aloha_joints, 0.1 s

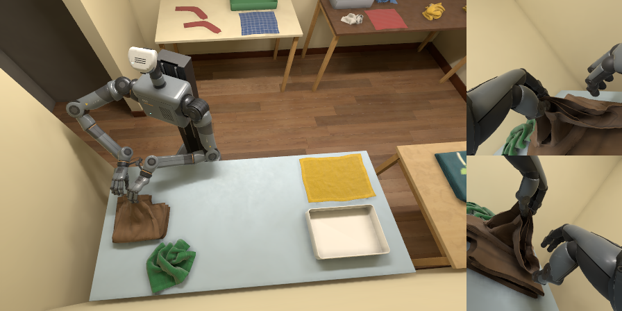R joints 65 61 -109 110 -47 -58 135, 565 -61 95, 66 25 -70, 66 25 71, 57, tips 17 10 124, 27 83 125, 6 84 125, -16 84 121. L joints 14 24 -45 112 -38 -59 66, 593 53 156, 64 -1 -77, -77 2 -64, 0, tips 17 -42 121, 25 -58 125, 6 -58 125, -13 -52 121. Torso joints 649. Base. Camera 720 690 1329, -43 -18 -88, -37 93 0
[0.249, 0.411, -0.778, 1.948, -0.667, -1.024, 1.145, 0.00, 0.017, -0.042, 0.121, 0.025, -0.058, 0.125, 0.006, -0.058, 0.125, -0.013, -0.052, 0.121, 1.131, 1.058, -1.901, 1.919, -0.828, -1.020, 2.360, 0.59, 0.017, 0.010, 0.124, 0.027, 0.083, 0.125, 0.006, 0.084, 0.125, -0.016, 0.084, 0.121, 0.649, 0.000, 0.000, 0.000]

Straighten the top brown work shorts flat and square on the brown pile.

[0.266, 0.411, -0.766, 1.958, -0.626, -1.042, 1.113, 0.00, 0.021, -0.068, 0.108, 0.023, -0.039, 0.117, 0.006, -0.047, 0.120, -0.013, -0.052, 0.120, 1.130, 1.057, -1.901, 1.918, -0.828, -1.020, 2.361, 0.59, 0.017, 0.010, 0.124, 0.027, 0.084, 0.124, 0.006, 0.084, 0.125, -0.016, 0.084, 0.121, 0.649, 0.000, 0.000, 0.000]
